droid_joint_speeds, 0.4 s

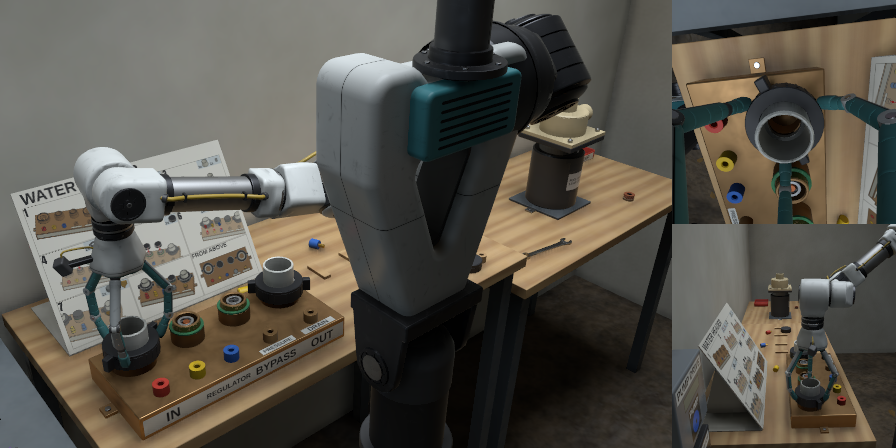R joints 49 -1 -76 92 49 -102 118, 455 174 87, 0 1 -100, 81 -58 -1, 84, tips 0 -48 199, 42 24 199, -41 26 199. Torso joints 497. Base. Camera -442 513 787, 67 -58 -47, -65 -76 1

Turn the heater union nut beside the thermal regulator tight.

[-0.12, -0.07, 0.12, -0.03, -0.16, -0.10, 0.73, 0.61, 0.000, 0.000, 0.000, 0.001, 0.002, 0.000, 0.000, 0.000, 0.000, 0.000, 0.000, 0.000, 0.000]
